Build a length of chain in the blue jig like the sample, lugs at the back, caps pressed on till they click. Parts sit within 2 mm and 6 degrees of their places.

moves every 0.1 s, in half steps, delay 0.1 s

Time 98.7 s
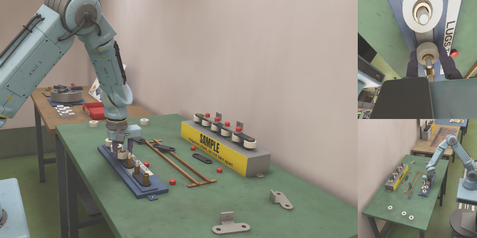C516 R452607496500600501587500549038e437495443

hold
hold
R500502500500500500514
R500502500500500500510
hold
hold
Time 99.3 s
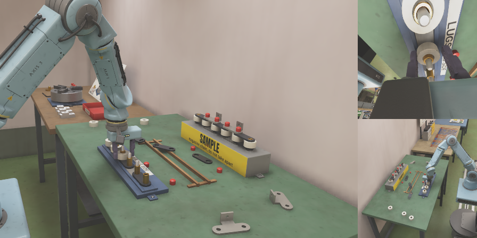C516 R452608496500600501587499549048e437495444

R498500499
R497498498
R497492498
R498480499
R497466501
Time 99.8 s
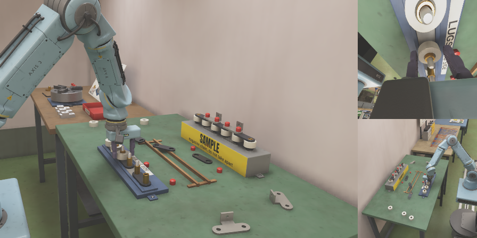C516 R451607496500600501587500549048e437494444

R497454505
R490456522500500500503
R477466547
R465478572501500503500
R457490589502500504500
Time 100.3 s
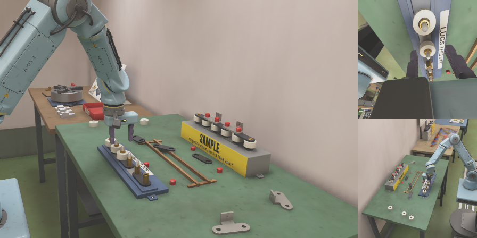C516 R448596503500600501587499549051e432491442

R452500597503498502500
R452506597503498502500
R452506597503500502500e502534564
R454508598505500503500e498538566
R451508599e490540568
